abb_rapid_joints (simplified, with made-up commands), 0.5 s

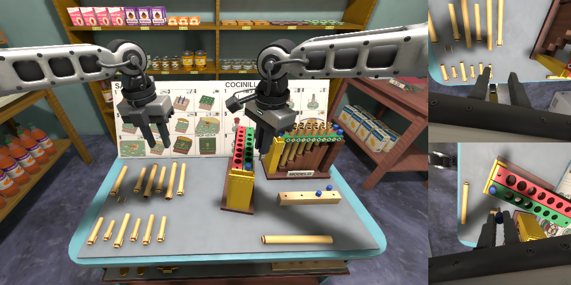R joints 111 27 -113 89 -71 79 -62, 483 -122 250, 0 -3 -100, 88 47 -1, 14. L joints 102 34 -101 85 -75 82 -141, 500 144 250, -2 -12 -99, -17 -98 12, 32. Torso joints 477. Base. Head 0 39. Camera 126 0 552, 78 0 -63, 0 -100 0
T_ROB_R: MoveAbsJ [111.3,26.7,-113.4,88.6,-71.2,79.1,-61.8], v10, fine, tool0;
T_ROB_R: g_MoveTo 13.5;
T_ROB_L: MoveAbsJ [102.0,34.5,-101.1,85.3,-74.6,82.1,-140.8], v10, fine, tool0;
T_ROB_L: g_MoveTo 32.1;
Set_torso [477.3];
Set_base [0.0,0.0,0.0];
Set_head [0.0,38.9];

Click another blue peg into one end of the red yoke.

T_ROB_R: MoveAbsJ [111.0,18.8,-112.1,89.1,-70.9,77.1,-45.7], v150, fine, tool0;
T_ROB_R: g_MoveTo 0.3;
